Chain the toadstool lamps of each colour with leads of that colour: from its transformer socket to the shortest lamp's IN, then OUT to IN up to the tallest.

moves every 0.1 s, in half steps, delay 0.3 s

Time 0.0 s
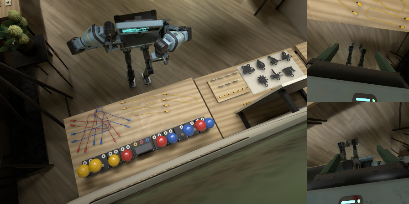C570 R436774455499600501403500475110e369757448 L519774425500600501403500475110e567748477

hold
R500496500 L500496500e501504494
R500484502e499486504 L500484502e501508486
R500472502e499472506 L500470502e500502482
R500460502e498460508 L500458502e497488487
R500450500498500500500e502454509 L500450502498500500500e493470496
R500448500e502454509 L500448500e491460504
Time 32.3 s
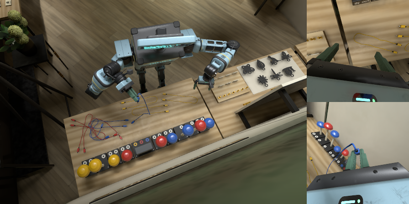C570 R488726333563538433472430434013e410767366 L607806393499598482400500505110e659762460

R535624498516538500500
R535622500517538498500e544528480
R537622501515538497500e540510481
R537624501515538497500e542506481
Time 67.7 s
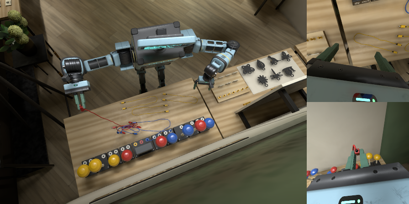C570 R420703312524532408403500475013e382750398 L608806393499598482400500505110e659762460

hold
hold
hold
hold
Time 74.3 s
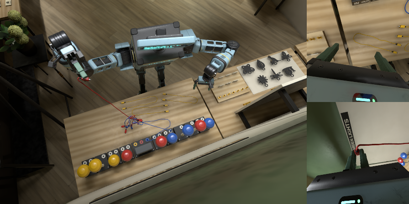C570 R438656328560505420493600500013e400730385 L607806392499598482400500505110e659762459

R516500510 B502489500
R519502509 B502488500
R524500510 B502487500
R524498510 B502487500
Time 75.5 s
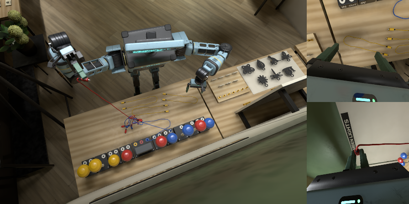C570 R438656328560505420493600501013e388729376 L591806385499598482400500505110e644762453

R526500512e501494502 B503486500
R527500509 B502486500
R524498512 B502486500
R521498513 B502487500
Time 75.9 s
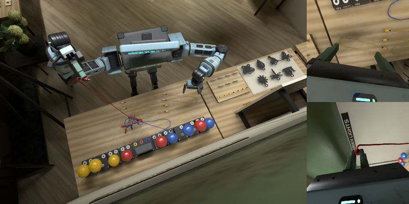C570 R438656328560505420493600501013e383728373 L585806383499598482400500505110e637762450

R519500509 B502489500
R521500507 B502490500
R519498507 B501491500
R513498507 B501493500
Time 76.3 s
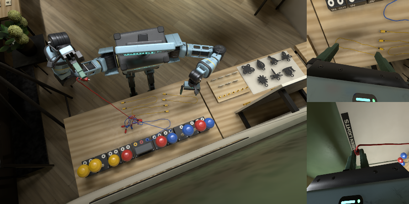C570 R437656328560505420493600501013e379726370 L579806380499598482400500505110e632762448

R508500508 B501494500
R509500504 B501496500
R506500501 B500497500
R504498501
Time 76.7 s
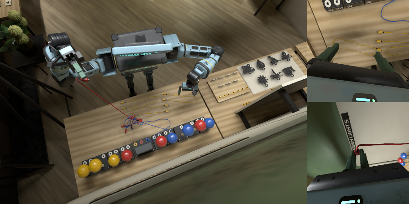C570 R437656328560505420493600500013e376725368 L576806379499598482400500505110e628762446

hold
hold
hold
hold
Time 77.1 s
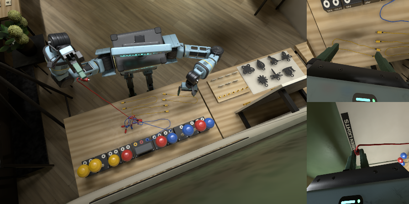C570 R437656328560505420493600501013e376725367 L575806378499598482400500505110e627762445

hold
L483500494496504501470
L463500485490508500500
L430500473484514500500
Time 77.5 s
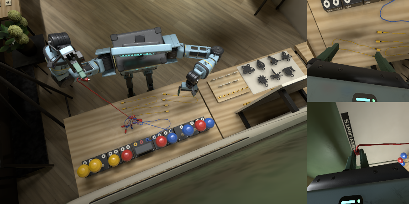C570 R437656328560505420493600501013e376725368 L575806378499598482400500505110e627762445

L400498462479518503500
L383498455476520505500e477490406
L377500454476522507500e463490397
L375500454476522507500e454496392
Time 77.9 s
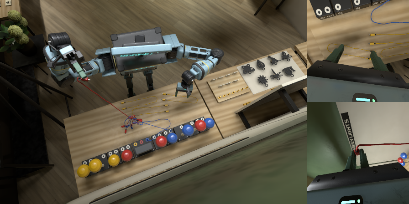C570 R437656328560505420493600501013e376725368 L564806374497596473401500513080e626762439

L375498454475522508500e443506394
L375498454475520508500e438508399
L376498452475520510500e432510407
R500500500 L376500452477522511500e426520414
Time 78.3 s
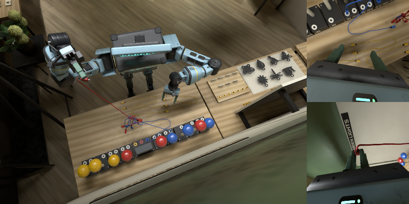C570 R437656328560505420493600501013e376725368 L537806364487589457404500529080e618760416

L378500452477522511500e426524424
L380500453476520513500e423524434
L381500455478520513500e427528443
L398502461481520512500e440532459
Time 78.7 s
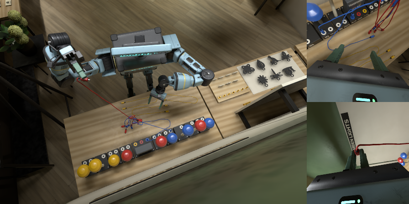C570 R437656328560505420493600501013e376725367 L509806353473579445410500544080e603763395

L419500468481518512500e453530474
L446500477486512509500
L469502484493506504500
L484502490
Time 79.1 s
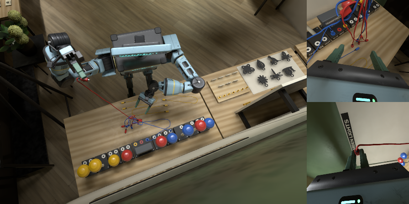C570 R437655328560505420493600501013e376725367 L485806344457567439418500557080e587769382

L493500494
hold
hold
hold
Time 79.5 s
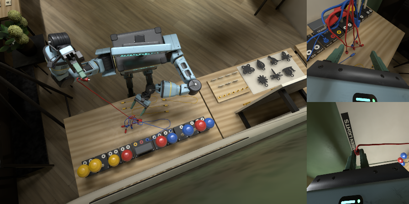C570 R437656328560505420493600501013e376725367 L478806342453563438420500561080e582772379

hold
hold
hold
hold
L500460502
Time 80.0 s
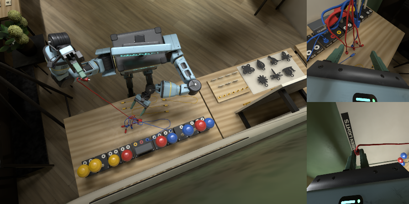C570 R437655328560505420493600501013e376725368 L478806341453563438420500560080e581772379

L500418502e502444499
L498390501e500426500
L500386502e497422505
L500420502e501444506
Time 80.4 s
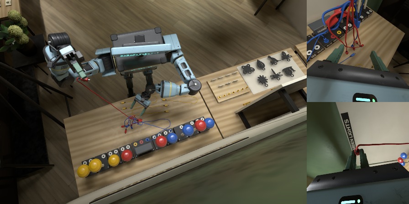C570 R438656328560505420493600501013e376725367 L478803341453563438420500560080e581770379

L500462500
L500492498500500500500
hold
hold
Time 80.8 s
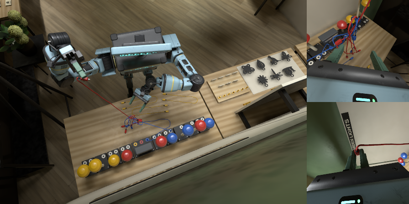C570 R437655329560504420493600500013e376725368 L478781342453562438420500560080e581755380

hold
hold
hold
L517500498500494500460
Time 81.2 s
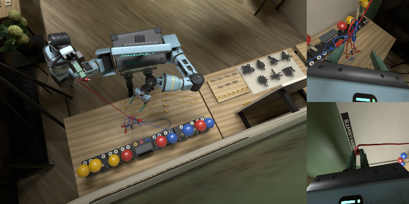C570 R437655328560505420493600501013e376725367 L478780341453562438420500561080e581754380

L540500497502488500460
L571504495502478499460
L597512490502468499473
L611528490504464499500e562506540
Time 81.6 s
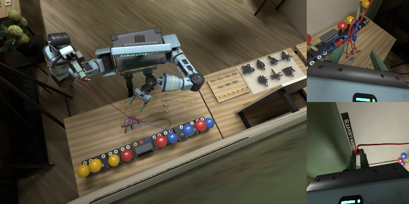C570 R437656328560505420493600501013e376725367 L479780341454562437419500559072e582754380

L614548488505464497500
L603566490505464497500
L595582490504464499500
L587592490504464499500e531548524
